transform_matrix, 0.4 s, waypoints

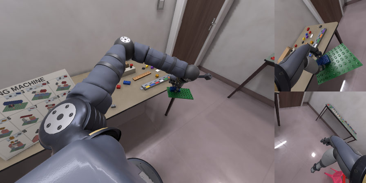R 391 -447 306, 0 0 -100, 100 0 0, 96, tips 15 -12 123, 21 106 124, 4 106 125, -13 107 122, -28 104 102. L 603 204 120, 1 1 -100, -75 -66 -1, 26, tips 14 -26 124, 23 -66 125, 6 -67 125, -10 -43 56, -22 -42 51. Base. Head 46 46. Camera 104 58 550, 48 50 -72, 72 -69 0
right matrix: 0.000 1.000 0.002 0.391 1.000 0.000 0.000 -0.447 0.000 0.002 -1.000 0.306; gripper: 0.096; thumb: 0.015 -0.012 0.123; index: 0.021 0.106 0.124; middle: 0.004 0.106 0.125; ring: -0.013 0.107 0.122; little: -0.028 0.104 0.102
left matrix: 0.664 -0.747 0.009 0.603 -0.748 -0.664 0.010 0.204 -0.001 -0.013 -1.000 0.120; gripper: 0.026; thumb: 0.014 -0.026 0.124; index: 0.023 -0.066 0.125; middle: 0.006 -0.067 0.125; ring: -0.010 -0.043 0.056; little: -0.022 -0.042 0.051
base: 0.000 0.000 0.000
head: 0.809 0.800

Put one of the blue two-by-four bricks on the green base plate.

right matrix: 0.000 1.000 0.000 0.393 1.000 0.000 0.000 -0.447 0.000 0.000 -1.000 0.305
left matrix: 0.664 -0.748 0.007 0.604 -0.748 -0.664 0.009 0.204 -0.002 -0.012 -1.000 0.119; gripper: 0.010; thumb: 0.017 -0.057 0.113; index: 0.022 -0.050 0.120; middle: 0.006 -0.050 0.118; little: -0.021 -0.041 0.051
base: -0.038 0.000 -0.002
